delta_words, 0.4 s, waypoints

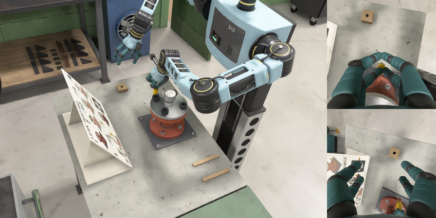R -128 862 1173, -37 92 -9, 70 34 63, 79, tips 19 -48 131, 19 48 131, -19 48 131, -19 -48 131. L 16 918 1077, -25 91 34, 81 0 59, 0, tips 18 6 131, 19 -6 132, -19 -4 130, -19 9 130. Base. Camera 1073, 5 71 70, 100 -6 0

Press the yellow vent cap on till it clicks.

R right 0 open 1t500500500i500501500m500500500r500500500 L down 8 tipaway 0t500497498i500507497m500503499r500497499 B500500500
